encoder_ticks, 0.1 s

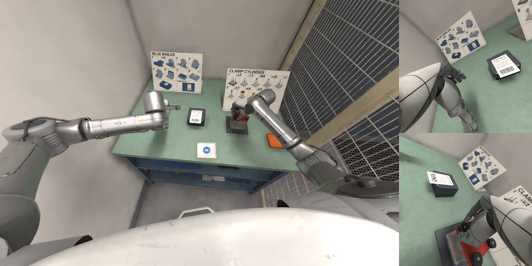R joints 21 40 -20 100 44 -67 3, 653 -327 136, -1 0 -100, 90 43 -1, 12, tips 16 32 134, 17 73 136, 7 48 72, -11 45 63. L joints 59 42 -77 112 29 -79 88, 643 81 209, 0 0 -100, -100 0 0, 104, tips 9 10 133, 25 -112 135, 6 -113 135, -11 -113 131. Torso joints 867. Base. Camera 128 -13 756, 57 -9 -82, -16 -99 0
2283,2499,1823,3186,2543,1289,2082,12,16,32,134,17,73,136,7,48,72,-11,45,63,2719,2521,1177,3318,2373,1149,3048,104,9,10,133,25,-112,135,6,-113,135,-11,-113,131,867,0,0,2048

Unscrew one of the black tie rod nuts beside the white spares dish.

2260,2390,1845,3206,2243,1190,2396,16,15,29,134,18,75,136,7,48,72,-11,45,63,2719,2521,1177,3316,2373,1150,3047,104,9,10,133,25,-112,135,6,-113,135,-11,-113,131,867,0,0,2048
